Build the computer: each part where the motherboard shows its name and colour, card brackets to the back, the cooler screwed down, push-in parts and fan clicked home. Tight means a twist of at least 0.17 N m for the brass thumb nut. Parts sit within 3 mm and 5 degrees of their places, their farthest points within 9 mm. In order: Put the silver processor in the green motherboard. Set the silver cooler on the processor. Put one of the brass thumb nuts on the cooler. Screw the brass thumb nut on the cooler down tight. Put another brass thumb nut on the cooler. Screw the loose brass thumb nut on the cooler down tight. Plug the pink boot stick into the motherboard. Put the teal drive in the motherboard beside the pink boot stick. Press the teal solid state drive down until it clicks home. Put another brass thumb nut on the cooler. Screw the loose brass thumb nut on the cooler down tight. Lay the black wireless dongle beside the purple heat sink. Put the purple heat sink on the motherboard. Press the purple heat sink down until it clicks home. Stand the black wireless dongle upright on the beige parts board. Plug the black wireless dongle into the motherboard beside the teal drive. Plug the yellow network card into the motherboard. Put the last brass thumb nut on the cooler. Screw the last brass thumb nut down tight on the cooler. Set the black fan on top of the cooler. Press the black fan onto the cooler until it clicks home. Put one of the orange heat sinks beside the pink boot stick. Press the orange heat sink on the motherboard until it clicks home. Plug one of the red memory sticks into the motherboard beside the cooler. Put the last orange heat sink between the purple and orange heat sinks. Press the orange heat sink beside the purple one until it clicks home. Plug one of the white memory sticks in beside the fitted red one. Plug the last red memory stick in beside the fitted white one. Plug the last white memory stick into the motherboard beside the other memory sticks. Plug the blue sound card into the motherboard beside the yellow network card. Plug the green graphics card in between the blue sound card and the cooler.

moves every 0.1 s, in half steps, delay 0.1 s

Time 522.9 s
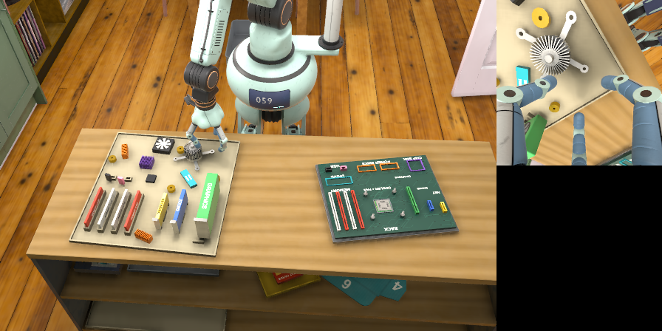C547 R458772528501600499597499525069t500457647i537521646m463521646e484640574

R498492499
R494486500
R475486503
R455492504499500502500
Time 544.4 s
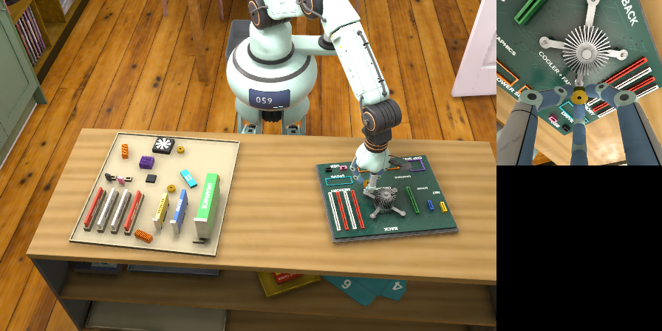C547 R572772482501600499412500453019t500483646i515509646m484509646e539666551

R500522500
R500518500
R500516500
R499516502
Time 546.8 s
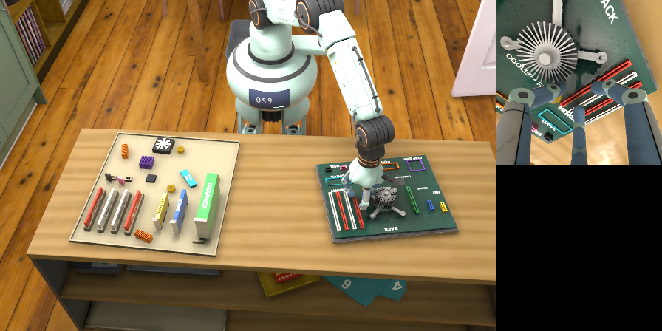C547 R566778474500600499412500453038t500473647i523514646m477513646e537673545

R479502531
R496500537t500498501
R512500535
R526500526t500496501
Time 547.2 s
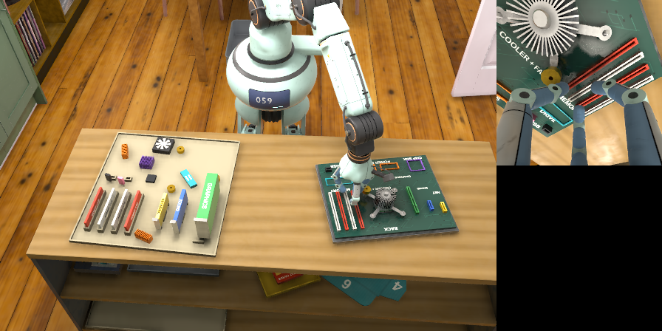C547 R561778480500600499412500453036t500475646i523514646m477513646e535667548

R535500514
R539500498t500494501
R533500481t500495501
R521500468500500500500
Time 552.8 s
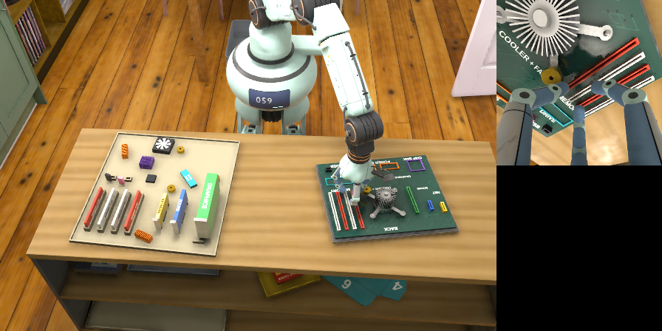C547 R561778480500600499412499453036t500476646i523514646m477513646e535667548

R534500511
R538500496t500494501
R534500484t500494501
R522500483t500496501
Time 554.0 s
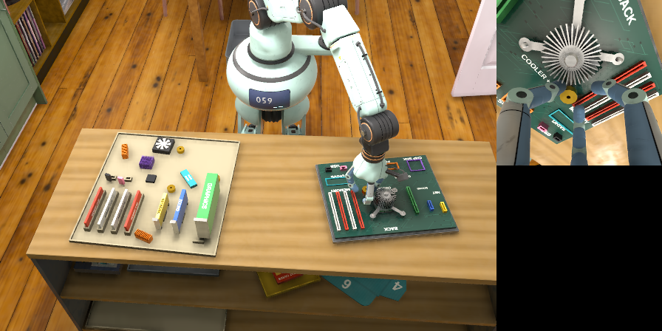C547 R570778478500600499412499453039t500471647i523514646m477513646e539672547

R466500489
R464500503t500502499
R471500519
R479500531
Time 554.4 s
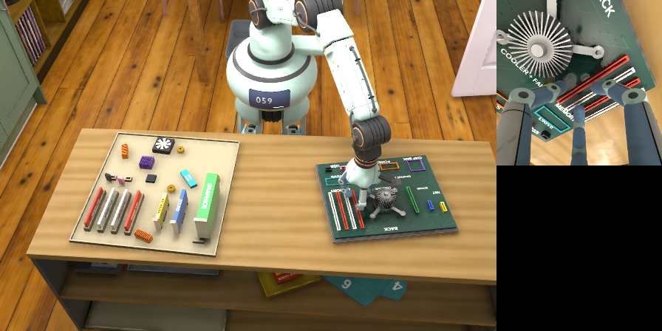C547 R564778475500600499412499453038t500473647i523514646m477513646e536672545

R495498535
R510500534t500499501
R526500526
R535500514t500496501
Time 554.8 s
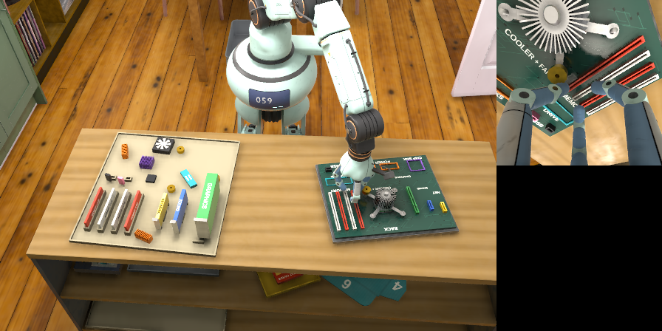C547 R562778482500600499412499453035t500476645i523514646m477513646e535666549

R540500496t500494502
R533502481t500493502
R521500468
R507500462
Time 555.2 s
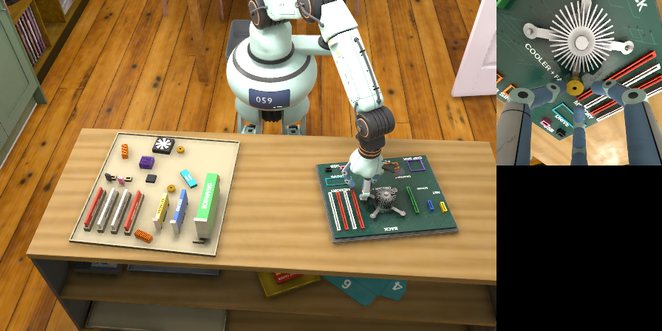C547 R569778482500600499412499453039t500471647i523514646m477513646e539668549

R488502465
R476502473t500502499
R468500489t500503499
R462500502
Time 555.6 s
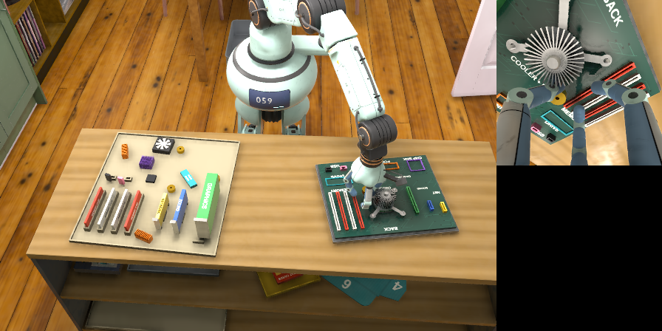C547 R568778475500600499412499453040t500469648i523514646m477513646e538673545

R469498518t500503499
R479500532t500502500
R496498537
R513500533
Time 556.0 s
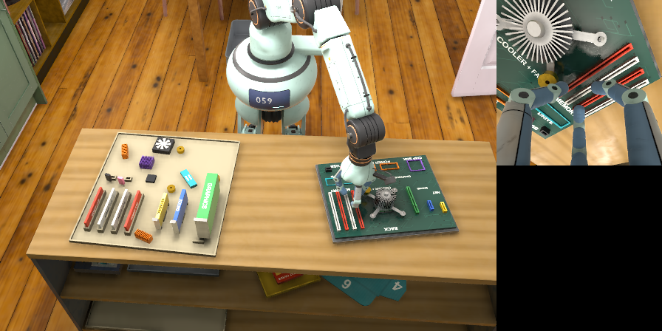C547 R561778478500600499412499453037t500474646i523514646m477513646e535669547

R525500523t500498500
R533500513t500496501
R538500498t500494502
R537500482t500492502
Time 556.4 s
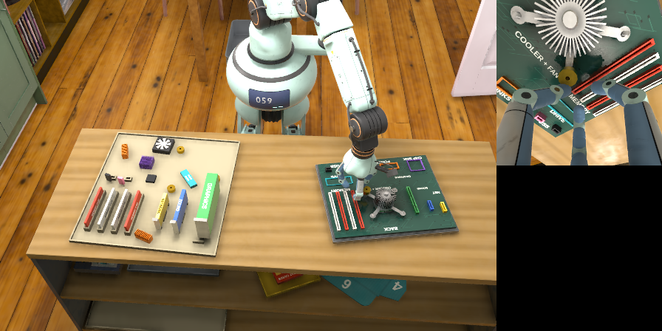C547 R565778483500600499412499453034t500478645i523514646m477513646e537666549

R525500465t500495501
R507502462t500499500
R487502467t500502500
R475500475
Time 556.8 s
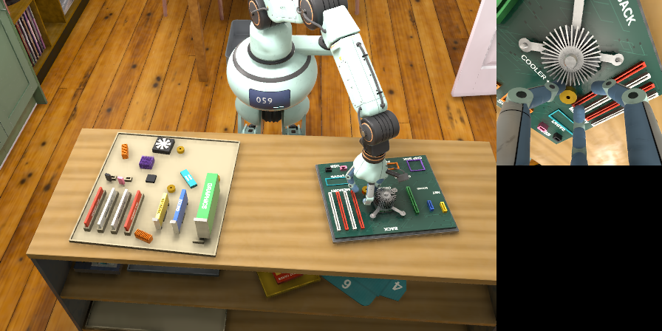C547 R570778478500600499412499453040t500470647i523514646m477513646e539672547

R467500487t500503499
R463500501t500505499
R469498518
R477500532
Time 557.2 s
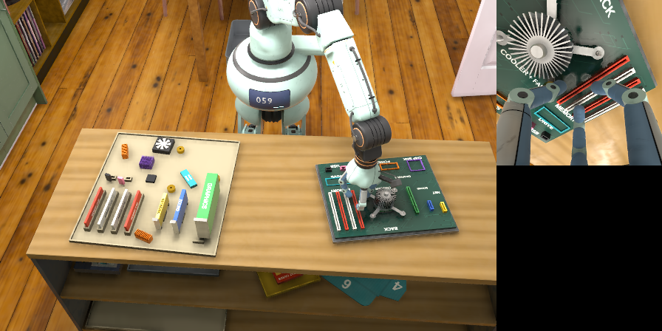C547 R564778474500600499412499453038t500472647i523514646m477513646e536672545

R495498535
R512500535t500499500
R526500526t500498500
R533500513
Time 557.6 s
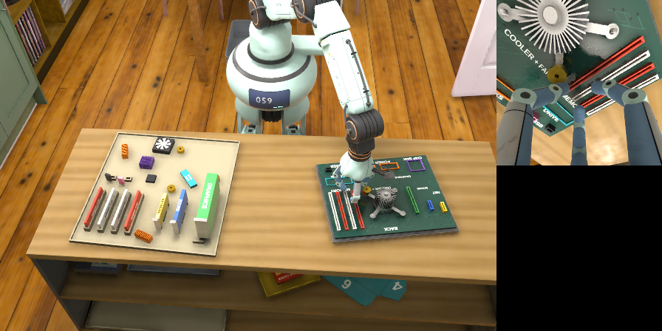C547 R562778481500600499412499453035t500477646i523514646m477513646e535666549

R538500496t500493502
R535500482
R522500466t500496501
R507502462
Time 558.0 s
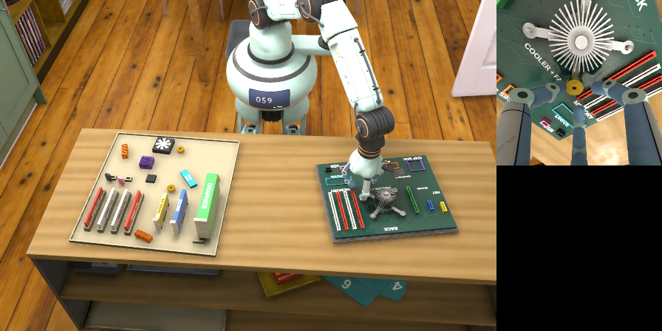C547 R569778482500600499412499453039t500471647i523514646m477513646e539668549

R489502468t500501499
R475500475t500503499
R467500487
R463500501t500504499
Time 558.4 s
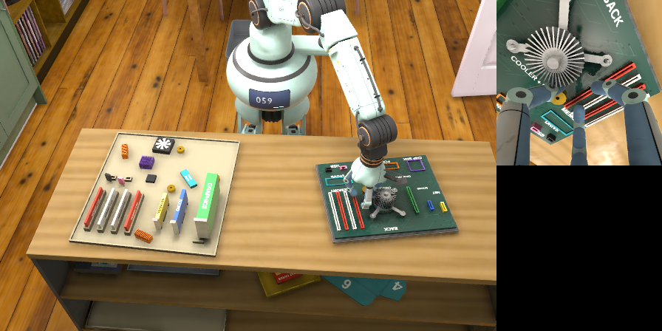C547 R568778475500600499412499453040t500470647i523514646m477513646e538673545

R469500518t500503500
R479500532
R497498535
R513500533
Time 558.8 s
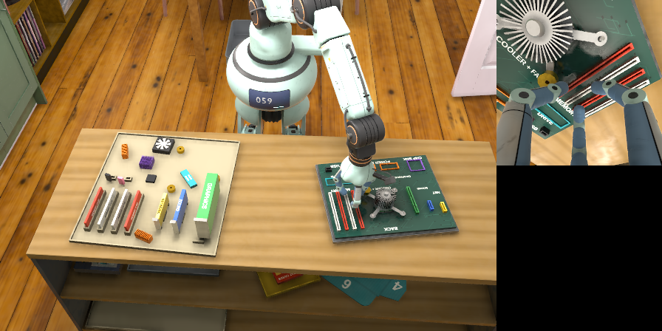C547 R561778478500600499412499453037t500475646i523514646m477513646e535669547

R525500525t500498500
R533500513t500495501
R538500498t500493502
R536500484t500492502
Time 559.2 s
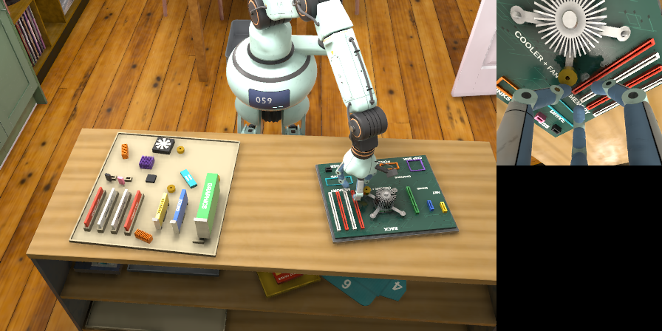C547 R565778483500600499412499453034t500478645i523514646m477513646e537666549

R525500480t500495501
Rt500499500
Rt500501500
Rt500503499
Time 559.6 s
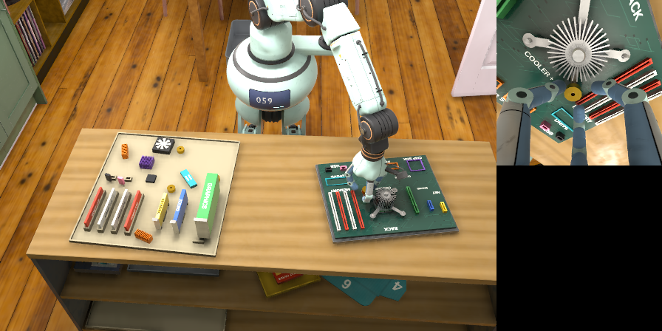C547 R570778481500600499412499453040t500470647i523514646m477513646e539669548

hold
Rt500502500
R499500491
R501500477
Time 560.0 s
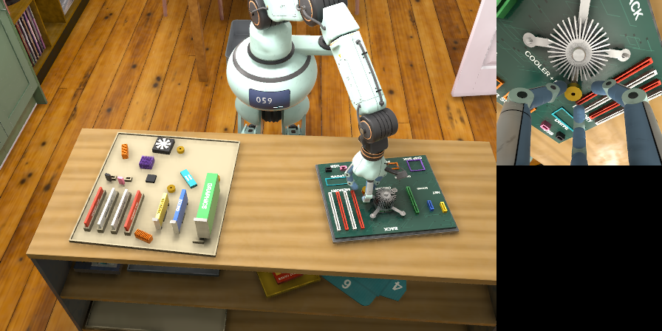C547 R570778481500600499412499453038t500472646i523514646m477513646e539669548

R494502467
R481500467t500504499
R469500479
R463500496
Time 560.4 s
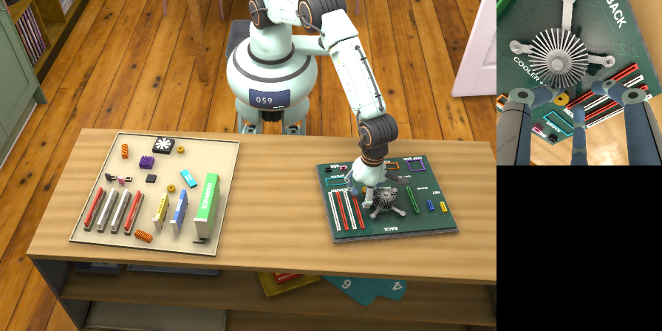C547 R569778475500600499412499453039t500471647i523514646m477513646e539673546

R468500511
R475500525
R489500532t500499500
R504498534
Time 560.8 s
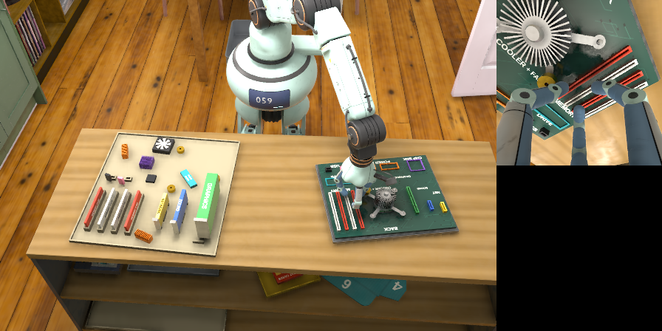C547 R562778477500600499412499453037t500475646i523514646m477513646e535670546

R519500529t500497500
R531500521t500496501
R536500506
R539500488t500493502
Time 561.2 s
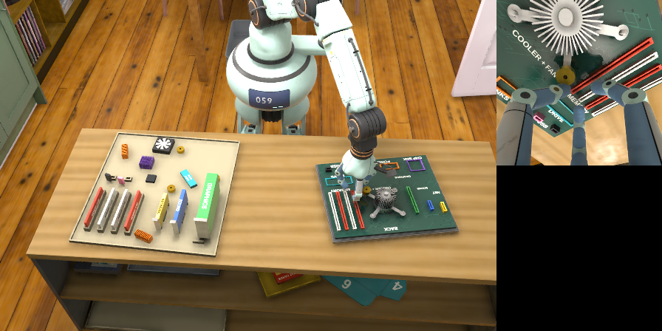C547 R564778483500600499412499453034t500478645i523514646m477513646e536666549

R531500471t500494502
R515502463
R497502464
R479500470t500502499
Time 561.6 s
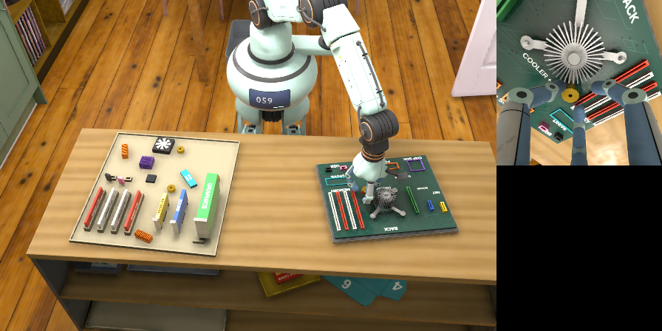C547 R570778479500600499412499453040t500470647i523514646m477513646e539671547

R471500480t500503499
R464500494
R466500510
R473500526t500502500
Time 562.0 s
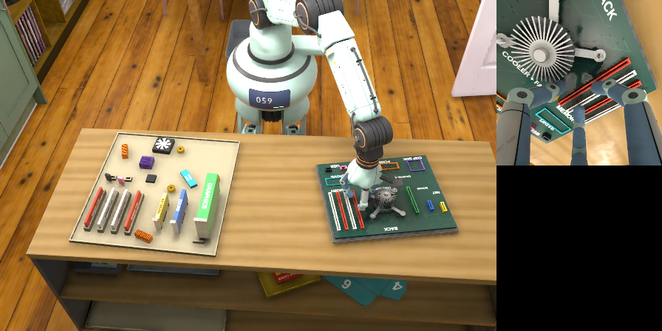C547 R565778474500600499412499453039t500472647i523514646m477513646e537673545

R487500533t500501500
R503498536
R520500531
R531500519t500498500
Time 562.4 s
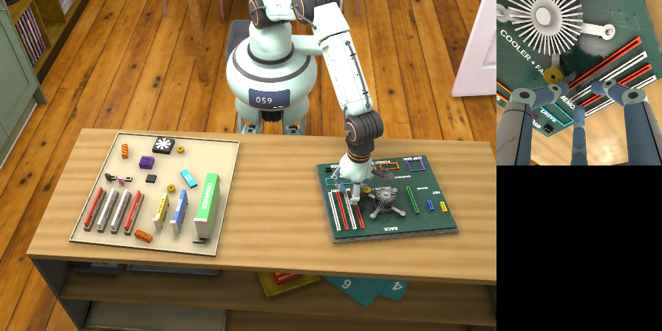C547 R562778480500600499412499453036t500475646i523514646m477513646e535667548

R539496505t500495501
R546488492t500493502
R540490486498494499500t500492503
R523504492500480500500
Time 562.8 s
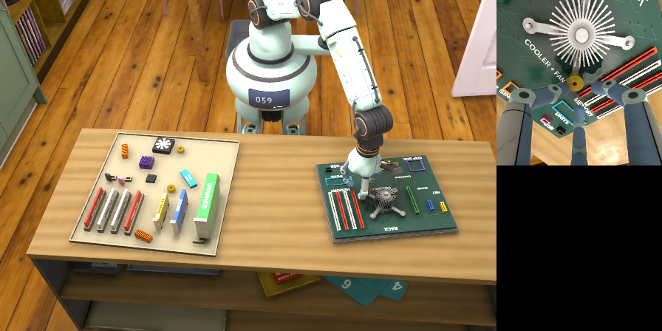C547 R569777483500600499412499453037t500474646i523514646m477513646e539667550

R507510498500470500500t500500501
R502510501500468500500t500502499
R500508500500476500500
R500504500500488500500
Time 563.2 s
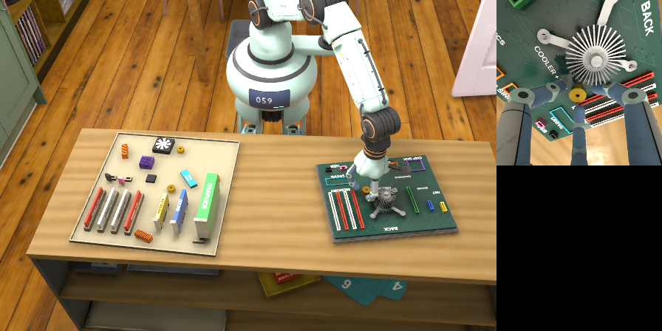C547 R572778482499600499422499437039t500471647i523514646m477513646e540669549

R500502500
hold
hold
Rt500505500i496498500m504498500
hold
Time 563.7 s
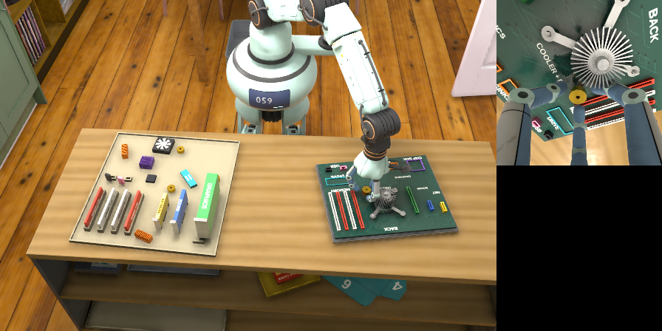C547 R572779482500600499426499433038t500473646i523514646m477513646e540670549

Ri496498500
Rt500505500i496497500m504498500
Rt500504500i496497500m504498500
Rt500504500m504498500
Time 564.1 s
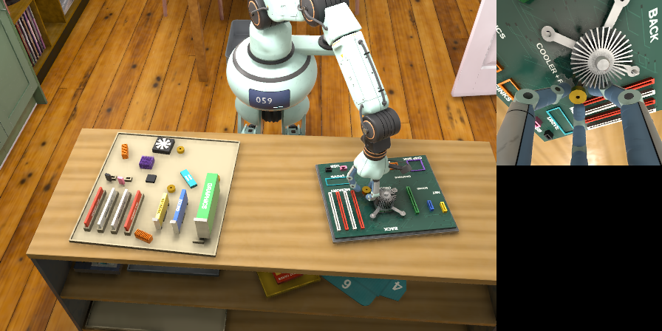C547 R572779482500600499426499433027t500479646i519511646m481511646e540670549

Rt500499500i496498500m504498500
Rt500499500i496498500m504498500
Ri496498500m500499500
Rt500501500i499500500m501499500
Rt500510496i489494494m511493494
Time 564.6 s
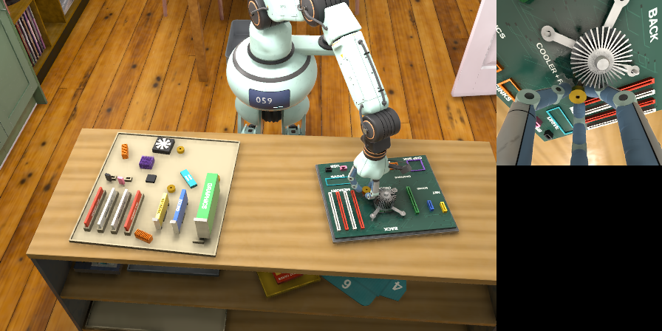C547 R572779482500600499426499433020t500480647i514508647m485509647e540670549

Rt500518492i480488487m522488487
Rt500520490i476486483m525485483
Rt500520490m524485483
R500498500500516500500t500520489i477486483m524485483
R500498500500542500500i476485483
R500498500500562500500m524484482
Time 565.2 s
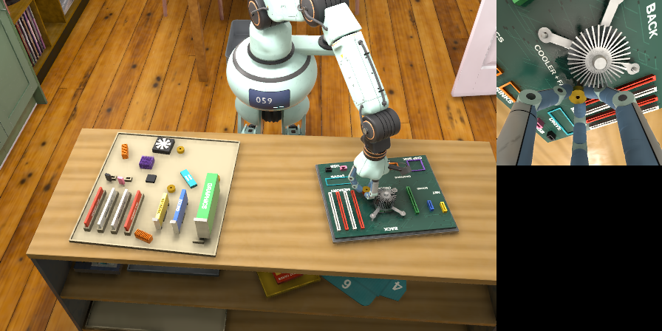C547 R572779482499600499420499440017t500482646i513508646m487509646e540670549

R500498500498568499500t500521489i475485482
R501498498498570499500t500521488m525483481
R501498498500570500500i474485481m525482481
R501498498500556500500
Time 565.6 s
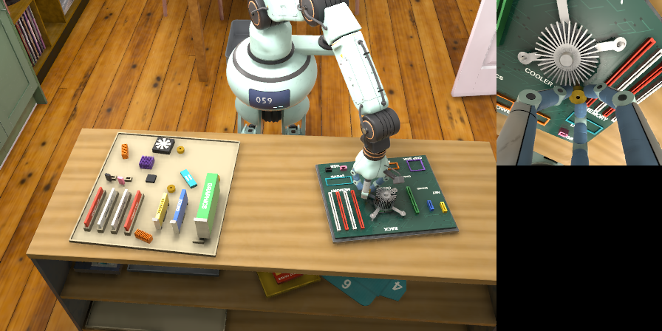C547 R572779482500600499401500487017t500482646i513507646m488510646e540669549

R501498498500526500500
hold
hold
R501498498498496499500t500516492i480488487m519485487
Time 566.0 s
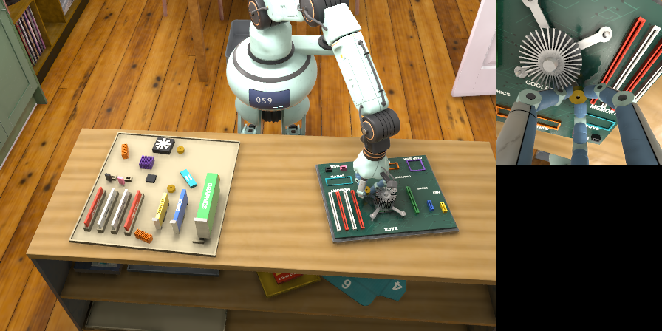C547 R572779482500600500400500506016t500482646i513508646m487509646e540670549

R501498498498486499500t500506497i493496496m507495496
R501498498500452500500t500499500i501500500m499501500
R501498498500418500500t500497500i503501500m498502500
R501500498500402500500t500495500i505502500m497503500
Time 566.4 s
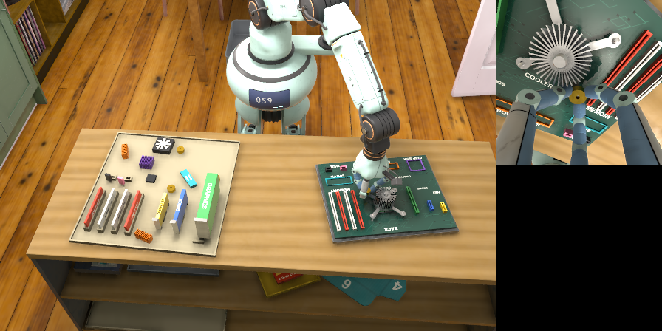C547 R572779482500600499402500481020t500480646i514509646m485509647e540669549

R500500500502404501500t500493500i509503500m493504500
R500500500502442501500t500493500m492504499
R500500500500480500500t500498501i505502501m495502500
Rm498500500
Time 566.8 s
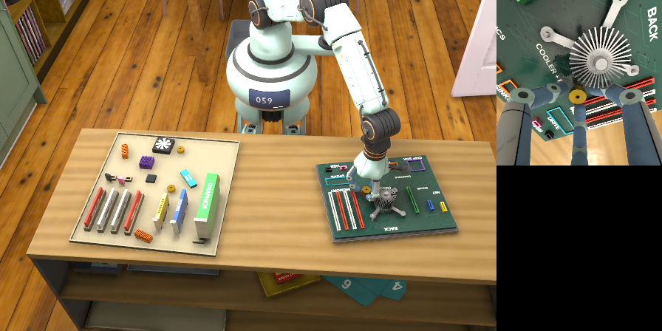C547 R572779482500600499426499433035t500473646i521512646m478514646e540670548

hold
R500500500500500500500t500505500i496498500m503497500
Rt500506500i495498500
Rt500506500i495498500m504498501
Rt500506500i495497500m504498500
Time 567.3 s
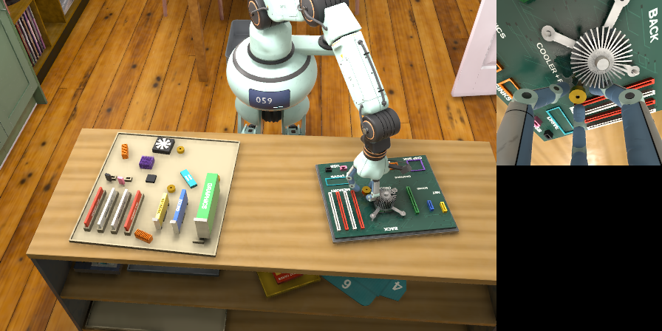C547 R572779482500600499426499433030t500477647i520511647m479512646e540670549

Rt500501500i495497500m504498500
Ri495497500m505497500
Ri495497500
Rt500500499i499500499m502499500
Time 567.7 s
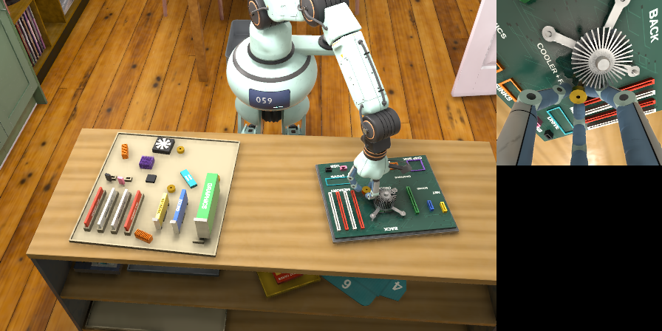C547 R572779482500600499426499433022t500479647i515509647m483510647e540670549

Rt500511495i489494493m510494494
Rt500520491i479488486m520488487
R500500500500504500500t500526486i472484479m528484479
R500500500500522500500t500524487m526484481
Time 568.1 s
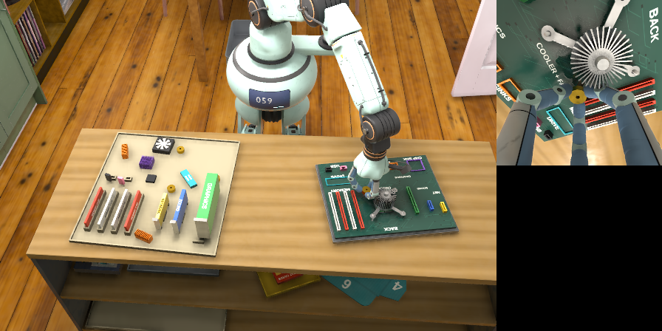C547 R572779482500600499426499433018t500481646i513508646m486509646e540670549

R500498500500542500500
R500498500500550500500
R500498500498552499500i474483480
R500498500497552501500
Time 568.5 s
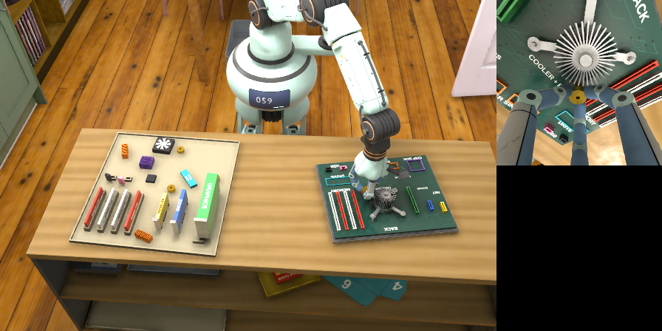C547 R572779482500600499407500463017t500482646i512508646m486509646e540670549

R500498500499552502500
R501498498500552500500
R501498498500548500500
R501498498500532500500m524482481
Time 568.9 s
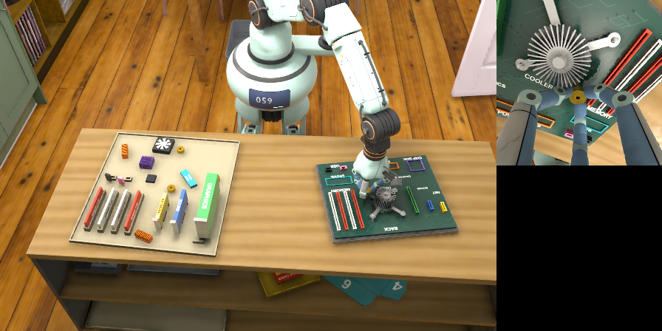C547 R572779482499600499400499496017t500482646i512508646m487510646e540670549

hold
hold
R501498498498496499500t500518491i480487486m519486487
R501498498498486499500t500506497i493495496m507495496
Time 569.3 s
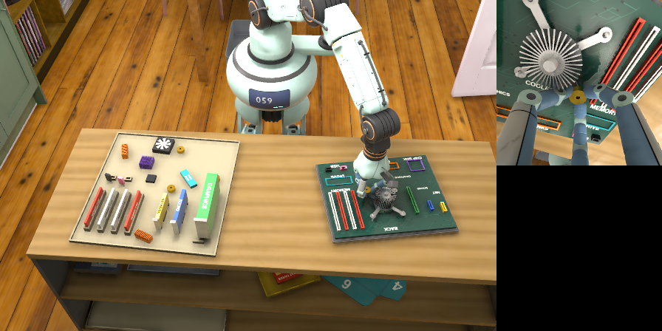C547 R572779482499600499400499505017t500482646i512508646m487510646e540670549

R501498498500452500500t500499500i501500500m499501500
R501498498502418501500t500497500i503501500m498502500
R500500500502404501500t500495500i505501500m497503500
R500500500500406500500t500493500i509504500m494503500
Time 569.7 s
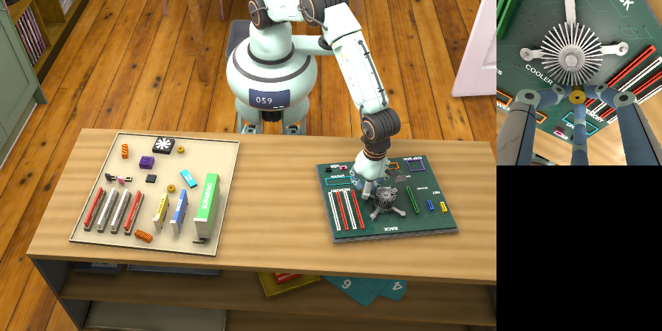C547 R572779482499600499407499464022t500479646i514510646m484511646e540670549

R500500500500440500500t500494500i508504500m494502500
R500500500500478500500t500498500
hold
hold
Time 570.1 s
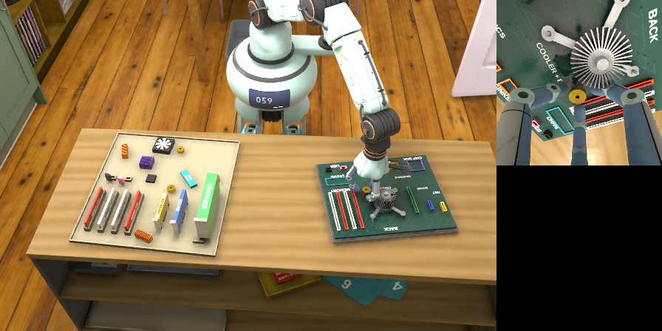C547 R572779482500600499426499432036t500473646i522513646m478513646e540670549

Rt500504500i497498500m503498500
Rt500504500
Rt500504500
Rt500504500i497498500m503498500
Rt500504500i497498500m503498500
